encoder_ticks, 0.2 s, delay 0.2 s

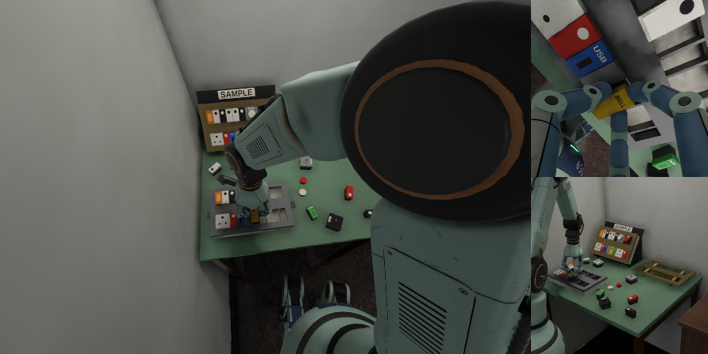R joints -43 22 117 -5 39 91, 262 285 66, -12 -3 -99, 71 -70 -6, 20, tips 0 -18 147, 14 9 146, -17 9 147. Torso joints 215. Base. Camera 42 219 666, 49 7 -87, 13 -99 0
1562,2302,3381,1986,2496,3088,20,0,-18,147,14,9,146,-17,9,147,215,0,0,2048

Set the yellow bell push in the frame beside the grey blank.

1545,2283,3435,1913,2410,3170,5,0,-3,140,0,0,138,0,-4,136,215,0,0,2048
